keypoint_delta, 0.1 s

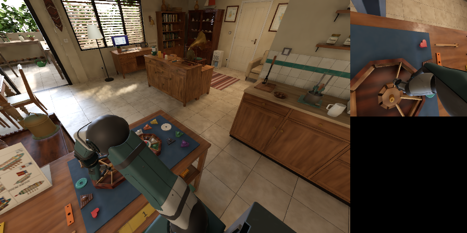R -411 706 403, -2 76 65, -18 64 -75, 0, tips 51 45 118, 20 45 119, 5 40 64. Base. Camera 1650, 0 61 79, 100 0 0

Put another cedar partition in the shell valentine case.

R454499524555508483541506488t500500500i500500500m500500500 B500500500
